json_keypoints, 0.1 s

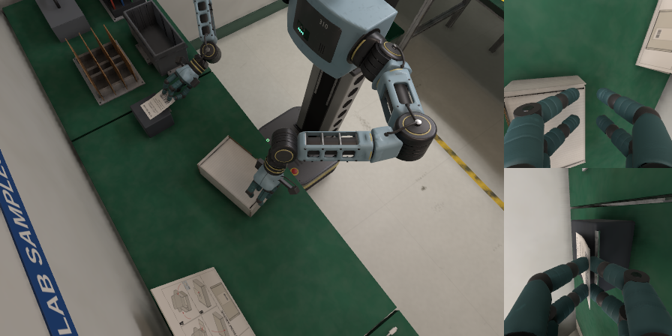R 576 -227 99, 90 0 -43, -43 0 -90, 0, tips 18 -5 129, 19 5 130, -19 5 130, -19 -5 129. L 553 303 182, 33 7 -94, 92 20 34, 19, tips 19 18 131, 19 -18 131, -19 -18 131, -19 18 131. Base. Camera 779 534 1102, -26 -31 -91, -81 59 2
{"right": {"points": [468.4, -227.6, 151.5, 580.8, -227.1, 108.4, 572.1, -227.1, 90.4], "thumb": [18.3, -4.5, 129.3], "index": [18.6, 5.2, 129.9], "middle": [-18.6, 5.0, 129.8], "ring": [-18.6, -4.8, 129.3]}, "left": {"points": [513.1, 295.3, 294.8, 570.7, 307.3, 188.4, 534.9, 299.6, 175.3], "thumb": [18.9, 17.5, 131.4], "index": [18.6, -17.6, 131.2], "middle": [-18.6, -17.8, 131.2], "ring": [-18.6, 18.2, 130.9]}, "base": [0.0, 0.0, 0.000]}

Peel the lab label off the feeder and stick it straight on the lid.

{"right": {"points": [463.8, -225.5, 192.0, 576.3, -225.1, 148.9, 567.6, -225.1, 130.9], "thumb": [18.3, 21.5, 111.3], "index": [18.6, -32.0, 98.4], "middle": [-18.6, -32.1, 98.3], "ring": [-18.6, 30.9, 99.5]}, "left": {"points": [512.4, 295.3, 295.2, 570.2, 307.4, 188.9, 534.1, 299.6, 175.6], "thumb": [18.9, 17.7, 131.4], "index": [18.6, -17.8, 131.3], "middle": [-18.6, -17.9, 131.3], "ring": [-18.6, 18.5, 131.5]}, "base": [-0.1, 0.2, 0.000]}
